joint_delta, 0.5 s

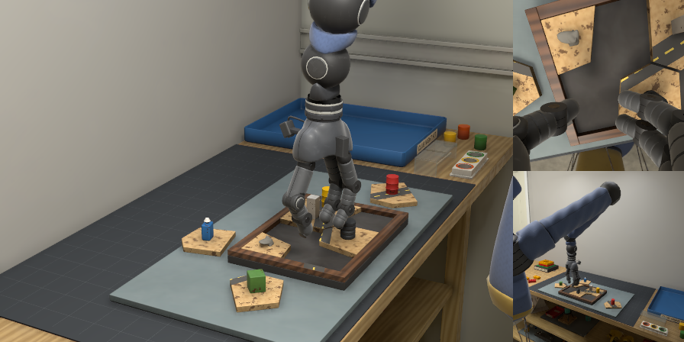R joints 121 3 -122 123 -49 11 -70, 538 108 97, 1 1 -100, 9 -100 -1, 43, tips 0 -33 176, 15 32 178, -15 32 178. Torso joints 661. Camera -421 1004 661, 73 -58 -34, -63 -78 -1

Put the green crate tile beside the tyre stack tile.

R519377511413536558134499t500500500i500501500m500500500
